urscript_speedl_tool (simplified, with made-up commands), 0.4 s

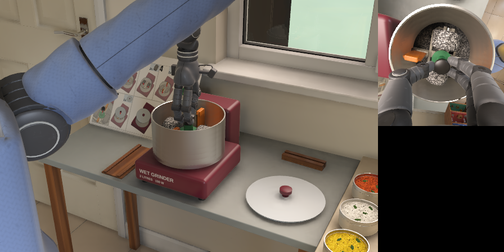R -12 659 1352, 0 100 -1, -36 -1 -93, 27, tips 0 -25 176, 15 24 178, -15 24 178. Base. Camera 867, -1 46 89, 100 2 0

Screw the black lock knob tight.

speedl(in_tool([0.004, 0.003, 0.000, 0.01, 0.00, 1.77]), a=5)
rq_move(235)
set_thumb([0.000, 0.000, 0.000])
set_index([0.000, 0.000, 0.000])
set_middle([0.000, 0.000, 0.000])
set_base([0.000, 0.000, 0.000])
